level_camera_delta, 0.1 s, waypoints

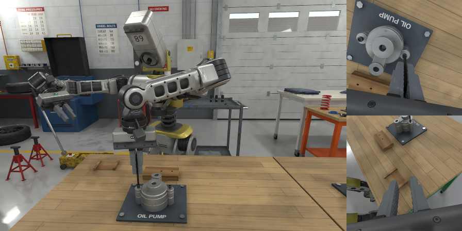R -407 191 714, 68 64 -36, -47 0 -88, 21. L -106 287 490, 0 100 0, -99 0 -10, 5. Base. Camera 404, 0 26 97, 100 1 0

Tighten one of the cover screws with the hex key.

R500500500 L500501499500531501496
